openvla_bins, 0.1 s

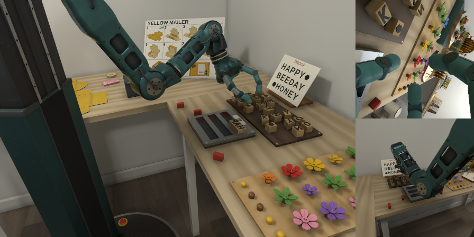R 229 -74 805, 54 75 -37, 1 -45 -89, 39, tips 0 -28 153, 24 14 153, -24 14 152. Base. Camera 1317, -9 -87 -49

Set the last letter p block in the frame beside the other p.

136 122 135 109 95 122 67 128 128 128 128 128 128 128 128 128 128 128 128
